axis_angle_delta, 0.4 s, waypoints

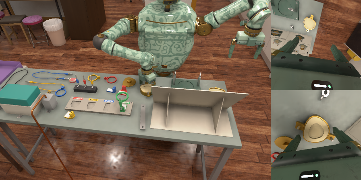R 425 -88 39, 0 0 -100, 69 73 0, 110. L 430 399 306, 0 0 -100, 0 100 0, 110. Base. Camera 1342 30 855, -72 -15 -67, -17 98 -4

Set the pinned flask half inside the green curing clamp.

right position: 0.0 -0.1 -1.7; rotation: 0.42 -0.77 0.47 0.1
left position: 0.0 0.0 0.0
